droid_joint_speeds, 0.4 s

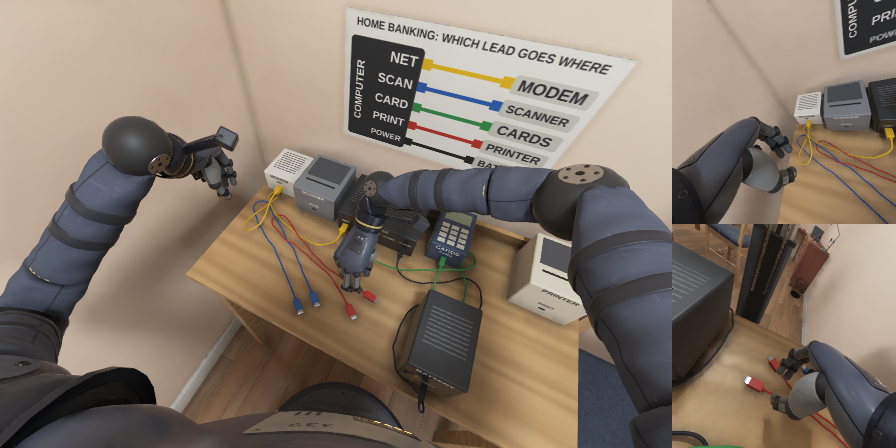R joints 79 8 -117 69 -51 71 78, 413 -6 64, -7 -12 -99, -88 47 0, 28, tips 15 25 125, 24 68 125, 6 68 125, -10 40 66, -21 39 59. L joints 21 46 -10 129 -144 97 -130, 483 287 256, 4 -13 -99, -96 -27 0, 20, tips 15 -30 125, 24 -64 125, 6 -64 125, -10 -40 66, -22 -40 59. Torso joints 744. Base. Head 9 54. Camera 122 11 685, 57 9 -81, 15 -99 0

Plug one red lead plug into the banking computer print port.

[-0.12, 0.08, -0.06, 0.02, -0.07, -0.11, -0.06, 0.70, 0.000, 0.000, 0.000, 0.000, 0.000, 0.000, 0.000, 0.000, 0.000, 0.000, 0.000, 0.000, 0.000, 0.000, 0.000, 0.00, 0.00, 0.00, 0.00, 0.00, 0.00, 0.00, 0.80, 0.000, 0.000, 0.000, 0.000, 0.000, 0.000, 0.000, 0.000, 0.000, 0.000, 0.000, 0.000, 0.000, 0.000, 0.000, 0.000, 0.000, 0.000, 0.000, 0.00, 0.00]
